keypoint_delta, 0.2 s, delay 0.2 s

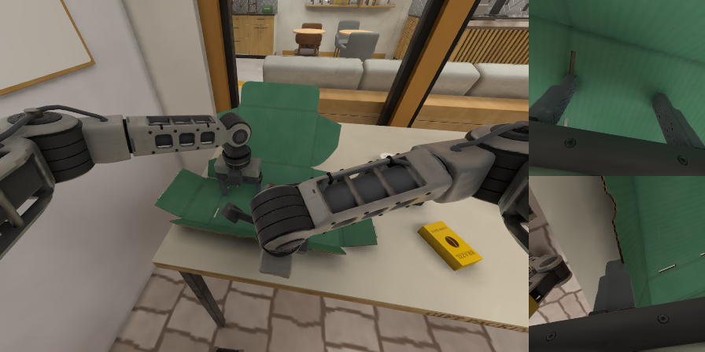R 31 390 201, 6 95 31, 19 -31 93, 0. L -66 430 391, 0 100 1, 99 0 -17, 90. Base. Head 5 43. Camera 445, 0 68 73, 100 0 0

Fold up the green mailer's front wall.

R509487548496503484497505484 L499514499503500495495500499 B500500500 E500500
